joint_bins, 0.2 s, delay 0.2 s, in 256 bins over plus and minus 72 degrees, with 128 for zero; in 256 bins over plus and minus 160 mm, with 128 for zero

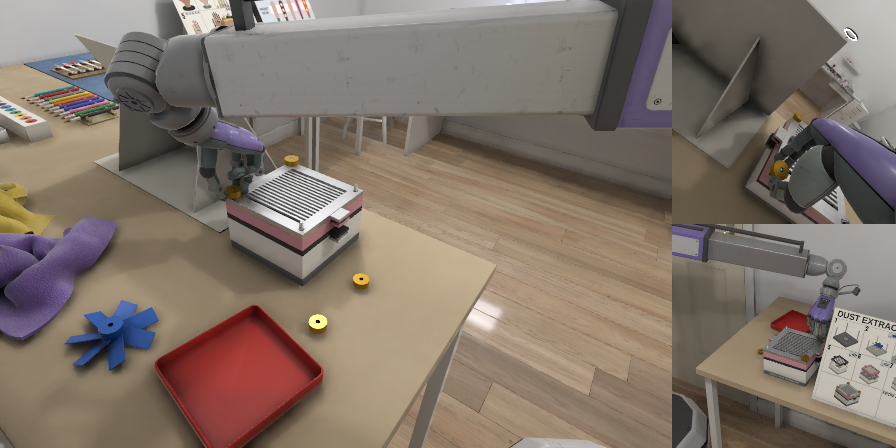R joints -17 82 315 -34 -96 112, 809 113 876, 0 0 -100, -9 -100 0, 19, tips 15 29 121, 23 63 123, 6 64 123, -9 31 78, -18 32 70. Torso joints 695. Base. Camera 391 517 1216, 40 -71 -58, -85 -52 5

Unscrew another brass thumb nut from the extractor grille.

128 128 125 127 130 125 7 128 129 128 128 127 129 127 127 129 128 128 126 128 127 125 128 128 128 128
